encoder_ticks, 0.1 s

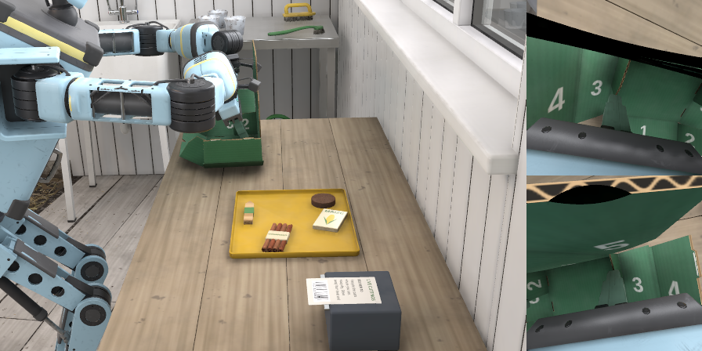R joints 119 31 -89 108 67 -81 91, 550 -86 84, 37 8 -93, -18 -97 -15, 0. L joints 113 34 -80 88 88 -90 43, 566 156 71, -2 -13 -99, -19 -97 13, 0. Torso joints 331. Base. Camera 204 -1668 669, 22 89 -40, 97 -25 -3
3403,2396,1031,3275,2808,1126,3080,0,3339,2432,1138,3054,3049,1028,2540,0,331,0,0,2048

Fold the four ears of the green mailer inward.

3396,2392,1025,3263,2806,1131,3074,0,3330,2426,1132,3041,3043,1036,2533,0,330,0,0,2048
